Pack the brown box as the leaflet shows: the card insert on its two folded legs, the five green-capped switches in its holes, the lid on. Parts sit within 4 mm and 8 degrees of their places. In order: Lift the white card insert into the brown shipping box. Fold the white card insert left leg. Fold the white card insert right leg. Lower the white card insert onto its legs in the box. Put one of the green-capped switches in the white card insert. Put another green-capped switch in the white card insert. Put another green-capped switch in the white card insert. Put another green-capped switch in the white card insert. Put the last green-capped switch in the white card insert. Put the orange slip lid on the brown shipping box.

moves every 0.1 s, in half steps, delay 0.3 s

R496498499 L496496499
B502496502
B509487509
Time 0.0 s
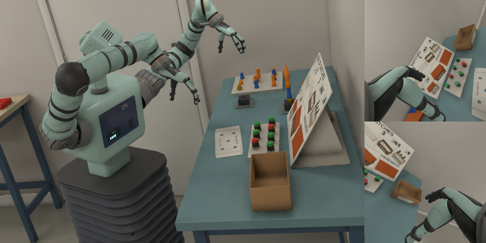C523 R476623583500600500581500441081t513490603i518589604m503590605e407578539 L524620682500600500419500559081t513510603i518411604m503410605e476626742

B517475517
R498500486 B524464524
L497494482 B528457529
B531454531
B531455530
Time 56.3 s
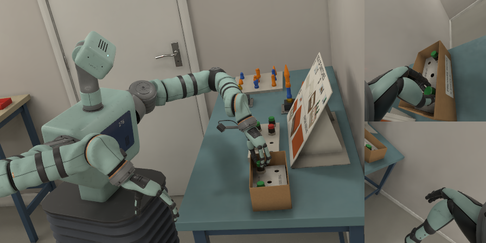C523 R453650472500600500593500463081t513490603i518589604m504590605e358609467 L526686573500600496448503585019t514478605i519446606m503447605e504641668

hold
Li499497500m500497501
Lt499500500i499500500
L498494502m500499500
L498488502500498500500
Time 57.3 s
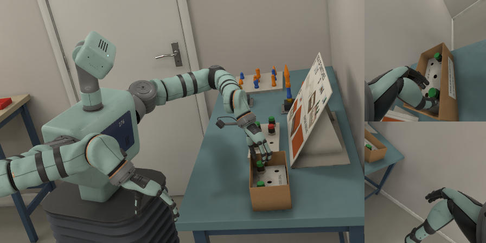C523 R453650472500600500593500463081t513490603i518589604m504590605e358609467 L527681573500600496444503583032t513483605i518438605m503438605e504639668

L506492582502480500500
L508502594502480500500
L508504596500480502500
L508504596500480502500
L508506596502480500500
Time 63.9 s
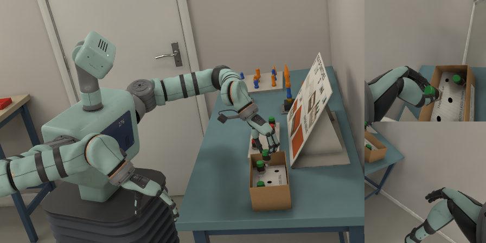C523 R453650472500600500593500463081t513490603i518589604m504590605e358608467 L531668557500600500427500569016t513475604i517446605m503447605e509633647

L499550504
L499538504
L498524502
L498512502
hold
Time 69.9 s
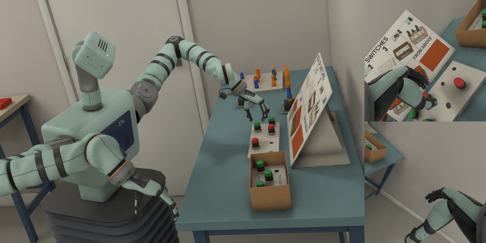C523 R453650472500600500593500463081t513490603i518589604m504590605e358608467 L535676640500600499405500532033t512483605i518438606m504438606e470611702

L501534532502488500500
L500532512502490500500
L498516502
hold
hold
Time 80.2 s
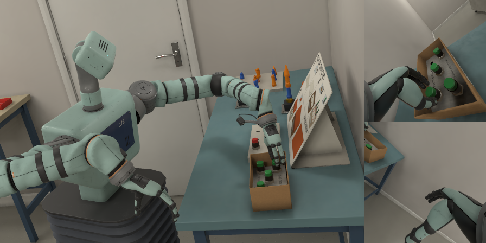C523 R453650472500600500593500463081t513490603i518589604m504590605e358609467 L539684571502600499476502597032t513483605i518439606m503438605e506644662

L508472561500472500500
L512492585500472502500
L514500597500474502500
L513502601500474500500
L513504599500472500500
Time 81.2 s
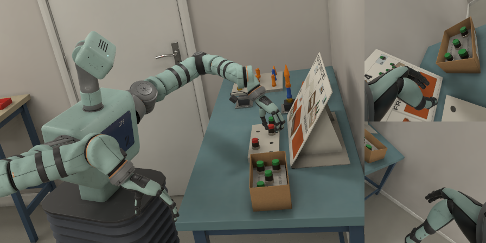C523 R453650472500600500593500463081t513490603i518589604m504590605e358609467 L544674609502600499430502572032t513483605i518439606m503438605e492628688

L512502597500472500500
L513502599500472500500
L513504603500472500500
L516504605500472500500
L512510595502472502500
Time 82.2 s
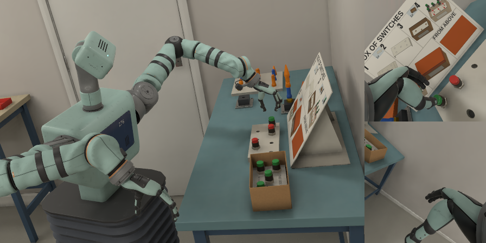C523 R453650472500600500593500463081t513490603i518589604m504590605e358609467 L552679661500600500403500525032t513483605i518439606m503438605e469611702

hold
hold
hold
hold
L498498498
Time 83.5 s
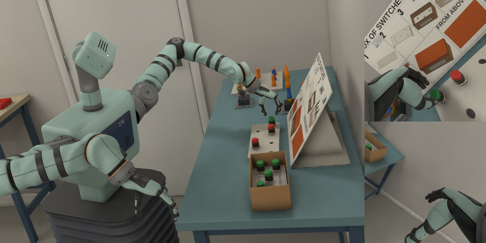C523 R453650472500600500593500463081t513490603i518589604m504590605e358609467 L552684662500600500401500516031t513483605i518439606m503438605e470613702

Lt499500500i500507500m500505500
L496500501500500500500t500501500i500502499m500505500
Lm500505500
L498498500t500496499i500506499m500500499
Lt500491498i500508499m500500499
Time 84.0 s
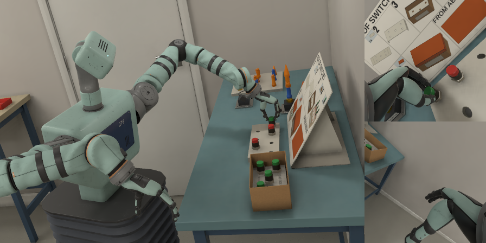C523 R453650472500600500593500463081t513490603i518589604m504590605e358609467 L552690662500600500401500515018t513478605i518447607m503446605e472615702

L498496500t500491498m500501499
L498486500
L498468500500502500500t501492498
L496436501500512500500t502492498
L495408497500520500500i499507497
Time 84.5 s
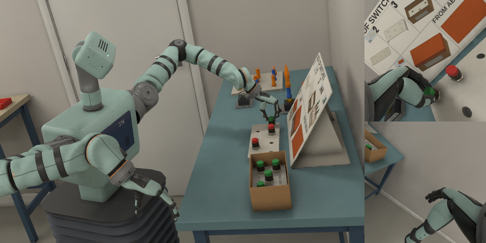C523 R453650472500600500593500463081t513490603i518589604m504590605e358609467 L552689662500600500401500515017t512477605i518449607m503447605e472615702

L494410479500524500500t502491498i499508497m500502499
L493430459500526500500t502490498i499509497
L491456433500526500500m500502499
L487478411498526500500
L483490399498526500500
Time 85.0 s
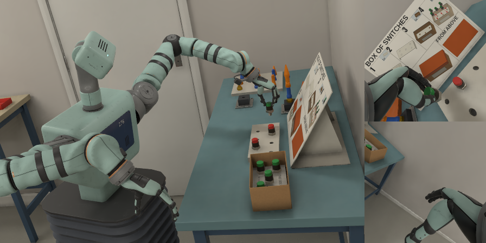C523 R453649472500600500593500463081t513490603i518589604m504590605e358609467 L551671659500600500405500530016t512477605i518449606m503448605e467609702

L482496395500526500500
L482496393500526500500e555540475
L482496393498526500500e557538466
L480496394498526498500e558534458
L480498396500526498500e559538452
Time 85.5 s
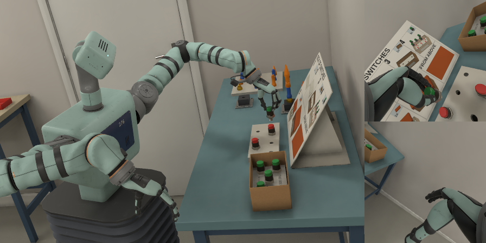C523 R453650472500600500593500463081t513490603i518589604m504590605e358609467 L548668633500600501415499553016t512477605i518449606m503448605e476616700

L482496395500526500500e559540443
L482496395498524500500e555536440
L483496397498524500500
L482496395500526500500
L482496395500526498500
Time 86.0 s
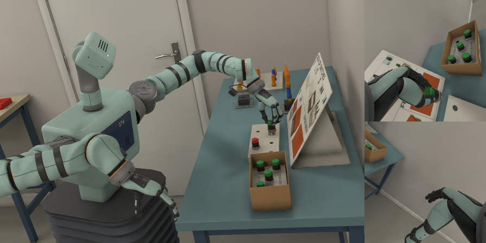C523 R453650472500600500593500463081t513490603i518589604m504590605e358609467 L543667604500600501431499572016t512477605i518449606m503448605e492626688

L481498398498526498500
L481498398498526500500
L483496397498524500500
L483496397498524498500
L482496395498526498500
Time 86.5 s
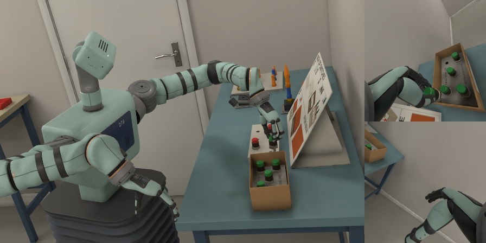C523 R453650472500600500593500463081t513490603i518589604m504590605e358609467 L539668574499600501451499587016t513477605i518449606m503448605e505633667

L482496395498526498500
L484498405498524498500
L491498445498514498500
L495496485
hold
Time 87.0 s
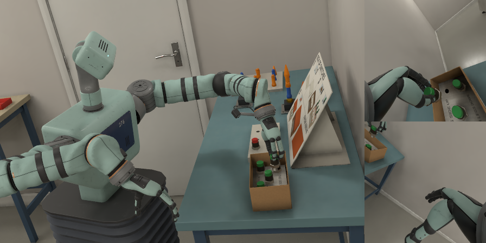C523 R453650472500600500593500463081t513490603i518589604m504590605e358609467 L535667545499600501473499596016t513477605i518449606m503448605e510637639

hold
hold
L500498502
hold
hold
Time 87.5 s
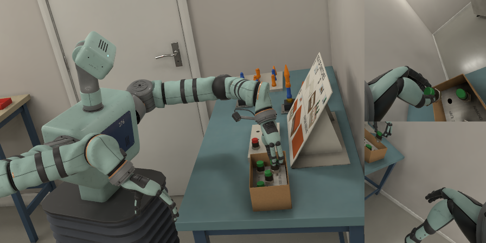C523 R453650472500600500593500463081t513490603i518589604m504590605e358609467 L534667540500600500477500597016t513477605i518449606m503448605e509637632

L500524502502500500500
L500552502
L500552502
L498538502
L498522502
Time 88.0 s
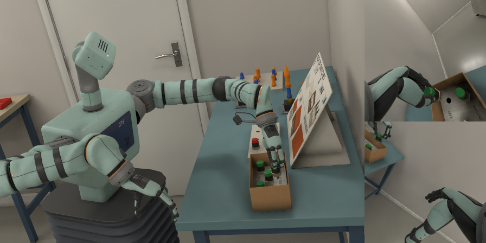C523 R453650472500600500593500463081t513490603i518589604m504590605e358609467 L534672540500600501477499597016t513477605i518449606m503448605e509639632

L499512504
hold
hold
hold
hold
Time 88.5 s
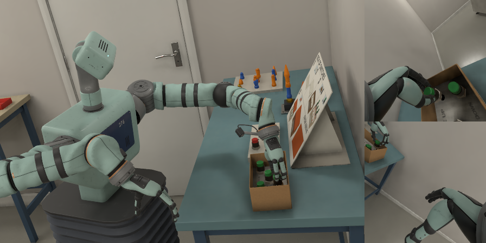C523 R453650472500600500593500463081t513490603i518589604m504590605e358609467 L534681540500600501477499597016t513477605i518449606m503448605e509644632

hold
L499496504
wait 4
L496500503502500500500
L494506501
L496512501
L498516502
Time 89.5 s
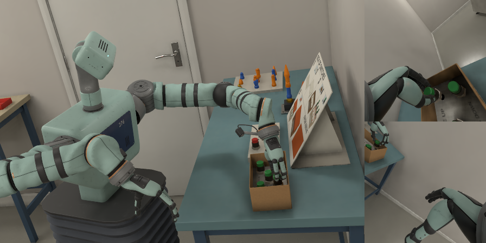C523 R453650472500600500593500463081t513490603i518589604m504590605e358609467 L534681540500600501477499597016t513477605i518449606m503448605e509644632

L499516504
L499514504
L498506502
hold
hold
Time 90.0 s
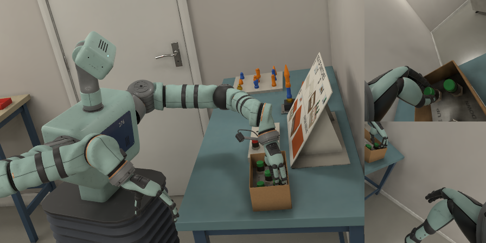C523 R453650472500600500593500463081t513490603i518589604m504590605e358609467 L534685540500600502477498597016t513477605i518449606m503448605e508647632

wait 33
Lt502489497m501501500
hold
hold
hold
hold
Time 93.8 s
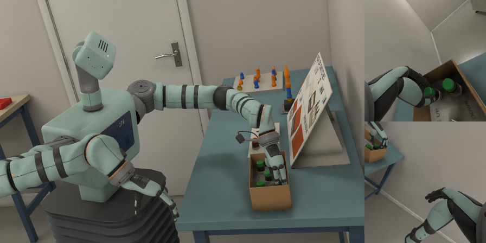C523 R453650472500600500593500463081t513490603i518589604m504590605e358609467 L534686540500600502477498597016t513477605i518449606m504447605e508647632

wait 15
Lt503490497m500502499
hold
hold
hold
hold
hold
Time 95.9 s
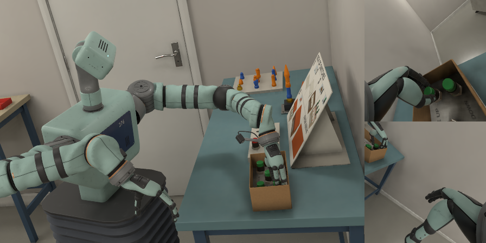C523 R453650472500600500593500463081t513490603i518589604m504590605e358609467 L534686540500600502477498597016t514477604i518449606m504448605e508647632

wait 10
Lt501490498
hold
hold
hold
hold
hold
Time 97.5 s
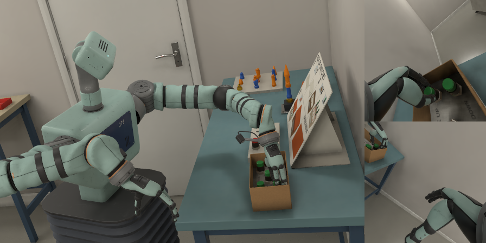C523 R453650472500600500593500463081t513490603i518589604m504590605e358609467 L534686540500600502477498597016t514477605i518449606m504448605e508647632

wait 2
R514502524t500511501i500490501m500494500 Lt500495499i499505499m500501500
R530508546t500516501i500484501m500488500 Lt500500499i500501500m500501500
R536510555t500515501i500485501m500487500 L501494504t500501500i500499500m500499500
R536510555t500506500i500494500m500488500 L501486504t500501500i500498500m500498500
R535510553500500498500t500505500i500496500m500495500e558486494 L498456502t500502500i500498500m500497500
R533510553m500495500 L496428503t500502500i500497500m500497500
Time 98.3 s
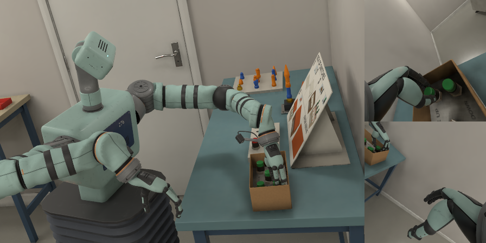C523 R457651478499600500593501463065t513501604i518577605m504581605e363608466 L534686540500600502477498597018t513478605i518448607m504448605e508647632

R531508554t500507500i500496500m500499500 L495424507t500506500i500490499m500493500
R533510553t500501500i500499500m500498500 L494432513500498500500t500504500i500492499
R535510553m500498500 L492450528500486500500t500502500
R535510553 L487470543500474500500
R535508553 L485484555500468500500
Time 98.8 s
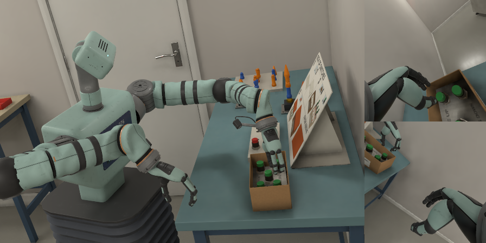C523 R467655492500600500593500463049t513510604i518570605m504572605e378605465 L534672541500600502477499597029t513483605i518441606m504441605e509640632

R533510553 L482492562500466500500
R533510553 L480498562500466502500
R533510551 L480498562500466502500i499501500
R535510551e565492526 L480498562500466500500
R535510551 L480498562500466500500
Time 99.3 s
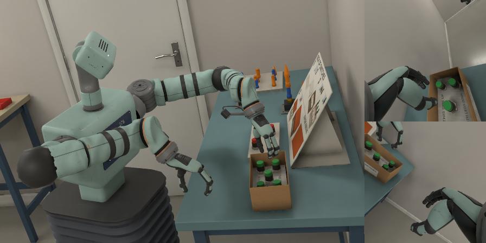C523 R477659506500600500593500463050t513508604i518570605m504571605e397603467 L530666554501600501452499588033t513484605i518438606m504439605e510633645

R533510551 L482496562500468502500
R533510551 L480498560500468502500
R533510551 L480498560500466500500
R533510551 L482496562500466500500
R533510549 L482496560502466500500
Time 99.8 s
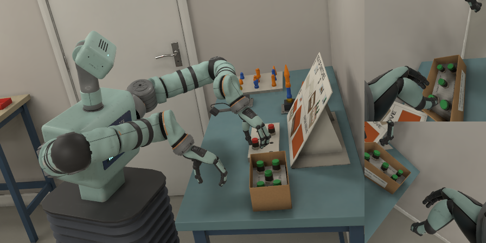C523 R488662520500600500593500463050t513508604i518570605m504571605e414601474 L525666571500600500427500568032t513484605i517439606m504439605e507628660

R530510548 L481498556502468502500
R517504530 L488498535500480502500
hold
R498498498
L497496496502500500500
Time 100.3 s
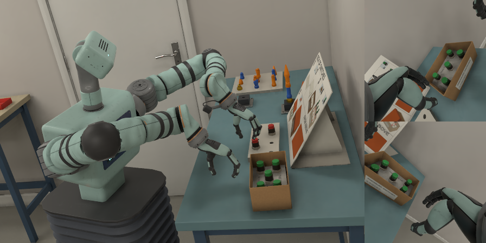C523 R497666534499600500593501463050t513508604i518570605m504571605e429602484 L521666586500600499410500543032t513484605i517439606m504439605e502623671

hold
hold
hold
R496496499
L496498499
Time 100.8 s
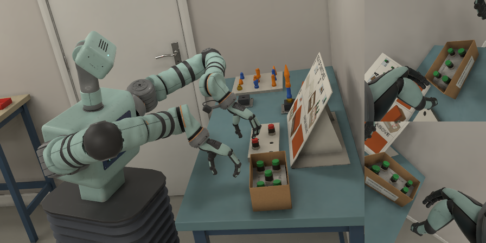C523 R497666534500600500593500463050t513508604i518570605m504571605e430603485 L520666587500600500409500541032t513484605i517439606m504439605e501622672

hold
R498498498
hold
hold
B500501500
B500506501
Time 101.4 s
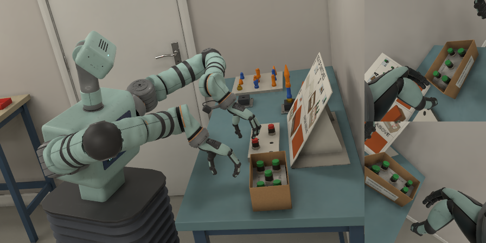C523 R497666534500600500593500463050t513508604i518570605m504571605e430603485 L520666587500600500409500541032t513484605i517439606m504439605e502622672

B499512502
B498519502
B498525503
B497531504
B497537505
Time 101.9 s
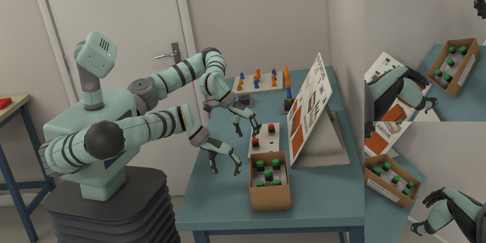C523 R498666537500600500593500464050t513508604i518570605m504571605e432603488 L521666590500600500409500541032t513484605i517439606m504439605e502622674

B496543506
B496547507
B495552507
B495557508
B494561509
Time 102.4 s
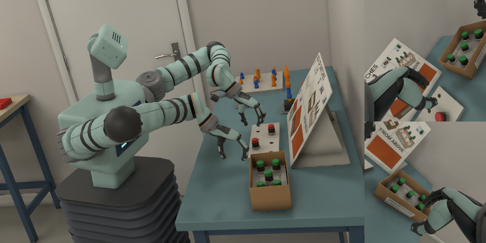C523 R507666558500600500594500465050t513508604i518570605m504571605e440603505 L529666611500600500408500539032t513484605i517439606m504439605e508622694

B494563509
B494566509
B494569509
L498496500 B493570510
B493571510
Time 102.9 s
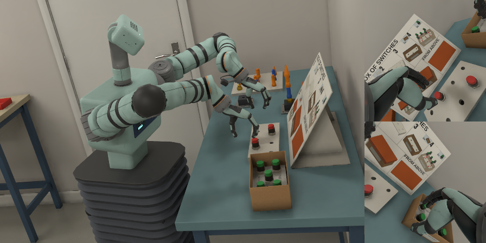C523 R520666593500600500595500468050t513508604i518570605m504571605e454603537 L540666647500600500407500536032t513484605i517439606m504439605e516622727

B494571510
B494571510
B493571510
B493569509
B494567509
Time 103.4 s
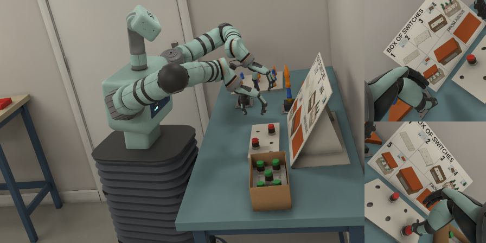C523 R534666635500600500596500472050t513508604i518570605m504571605e470603576 L552666689500600500406500533032t513484605i517439606m504439605e525622768

B494564509
B494561509
B495558508
B495554507
B495550507
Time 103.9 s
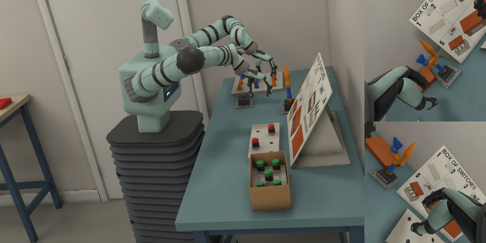C523 R546666675500600500597500476050t513508604i518570605m504571605e484603614 L562666730500600500404500530032t513484605i517439606m504439605e532622808

B496544506
B497539505
B497533505
B498527504
B498521503
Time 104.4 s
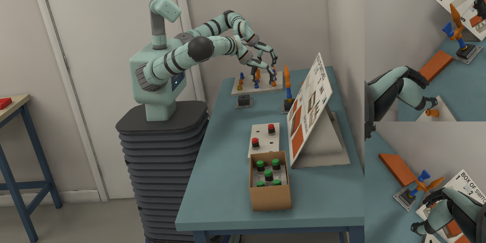C523 R553666705500600500598500478050t513508604i518570605m504571605e494603644 L568666761500600500404500527032t513484605i517439606m504439605e536622839

B499515502
B499509501
hold
hold
hold
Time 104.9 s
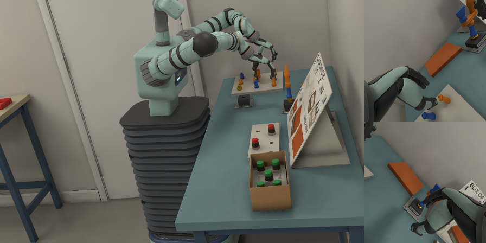C523 R557666719500600500598500479050t513508604i518570605m504571605e499603658 L571666774500600500403500526032t513484605i517439606m504439605e538622854

hold
hold
L530510483500502500500t500501500i500499500m500498500
L560522461t500506500i500493500m500493500
L571528452500502500500t500508500i500491500m500491500
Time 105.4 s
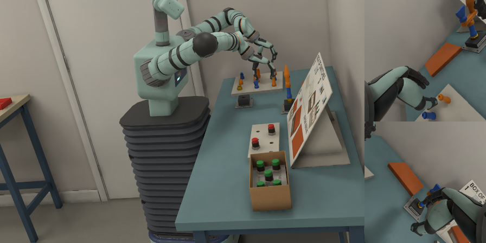C523 R557666718500600500598500479050t513508604i518570605m504571605e499603659 L571666774500600500403500526032t513484605i517439606m504439605e538622855

L573528449500504498500
L571530452500504498500t500504500
L570530456500504498500
L564532461
L559534466497504496500
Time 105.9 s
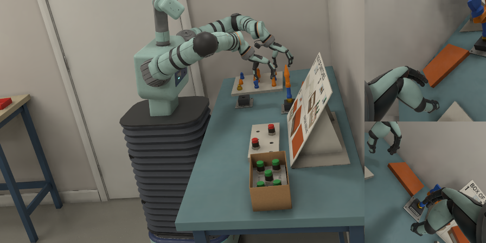C523 R557666718500600500598500479050t513508604i518570605m504571605e499603659 L588673764499600500404499528048t513491605i517430606m504430605e545629845

L556534470
L553534475500502498500
L553536477500504498500
L549536478
L528522487
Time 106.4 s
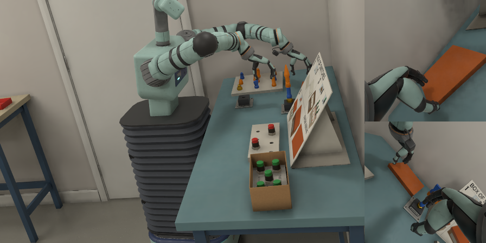C523 R557666719500600500598500479050t513508604i518570605m504571605e499603659 L606683754499600500405499531050t513492605i517430606m504429605e550638830

L508506497
hold
hold
R504500510 L498512498
R509504519500502500500 L497526496
